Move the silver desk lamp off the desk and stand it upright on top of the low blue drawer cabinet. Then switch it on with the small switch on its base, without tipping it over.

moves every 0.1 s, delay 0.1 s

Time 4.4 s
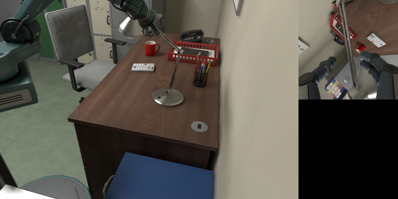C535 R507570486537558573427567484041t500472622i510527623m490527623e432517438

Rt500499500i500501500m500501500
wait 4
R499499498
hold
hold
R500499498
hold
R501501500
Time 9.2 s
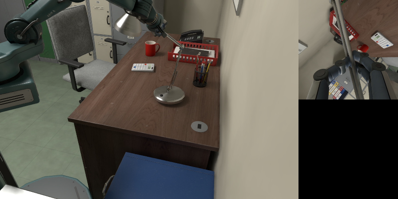C535 R514575500537558573427567484000t500499619i510511625m490508624e439525445

hold
R499495497
hold
hold
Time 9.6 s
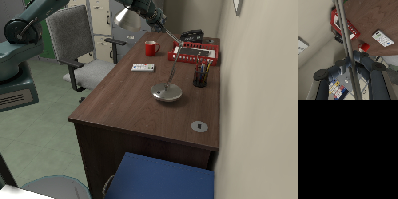C535 R514571500537558573427567484000t500499619i510512625m490508623e438523444

R497495495500501500500
R497495493
R498495489500502500500
R498495485500504500500
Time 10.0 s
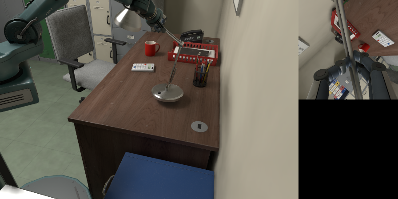C535 R514571499537558573427567485000t500500619i510512625m490509624e438522444

R497495480500506500500
R496496476500507500500
R496496472500508501500
R496496468500510501500
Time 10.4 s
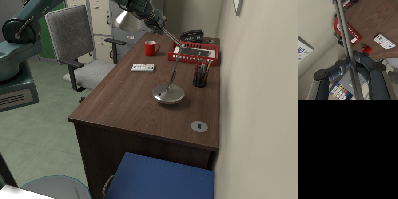C535 R513571490544557569426567492000t500500619i510512625m490509624e433519441

R496496463500511500500
R496496460500511500500
R496496456500511500500
R496496452500512500500
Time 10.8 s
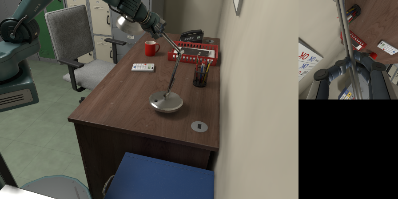C535 R513571477554557562426567503000t500500619i510512625m490509624e429516438

R495496449500512501500
R495496447500511501500
R496496446500511500500
R495496447500511500500
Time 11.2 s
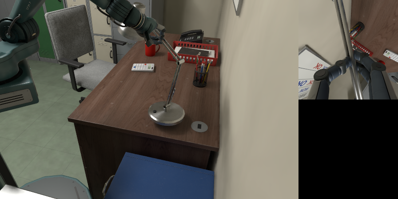C535 R513571455564557551427567516000t500500619i510512625m490509624e424513431

R495496447500511501500
R495496447500512501500
R495496447500512500500e495501486
R495496448500511500500
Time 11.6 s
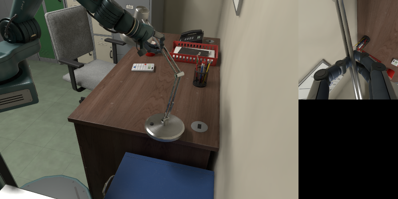C535 R512571433572557540431567528000t500500619i510512625m490509624e422511425

R495496451500511500500
R496496454500512500500
R496496459500512500500
R496497463500511500500
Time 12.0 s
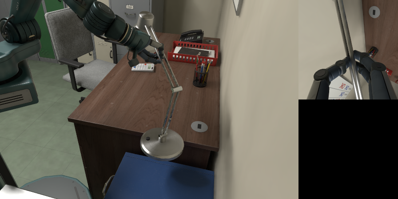C535 R511571411578557527437567540000t500500619i510512625m490509624e421512419

R496502467500510500500
R496508472500509500500
R496515477500508501500
R497521481500507501500
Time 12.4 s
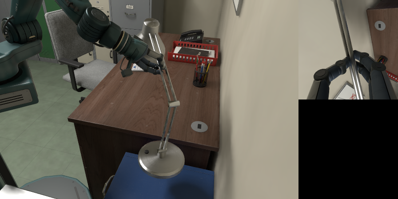C535 R511575395581557513445567550000t500500619i510512625m490509624e423514414

R497527485500505500500
R496531489500504500500
R496533493
R497533497500501500500
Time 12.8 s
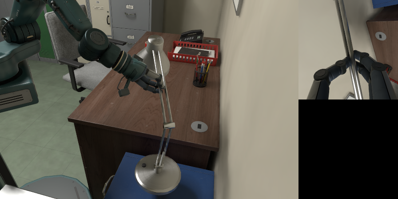C535 R511589389581558507448567553000t500500619i510512625m490509624e427522409

R498530500
R497525500e502521497
R497518500e501517498
R496512501e503511498
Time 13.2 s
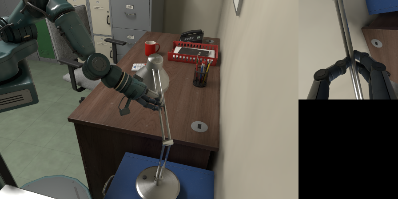C535 R511604388581558506448567554000t500500619i510512625m490509624e429532407

R496507502
R494505503
R493503504
R492504504
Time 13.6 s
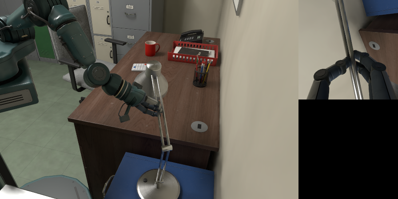C535 R510608389582557506449567554000t500500619i510512625m490509624e429535407

R496503504
hold
R499502501
hold
